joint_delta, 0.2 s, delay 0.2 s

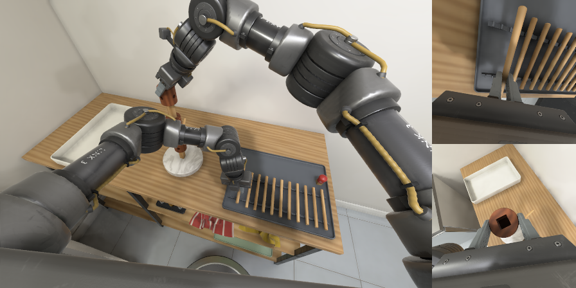R joints 98 -11 -77 59 -64 -3 96, 607 211 419, 28 58 -76, 90 -44 -1, 57. L joints 73 -1 -104 84 -61 -12 161, 441 -65 59, -2 -23 -97, -18 -96 23, 11. Torso joints 856. Base. Camera 126 4 727, 64 6 -77, 9 -100 0

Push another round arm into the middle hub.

R498499498497499501498490 L487765529782600445479489 B500500500
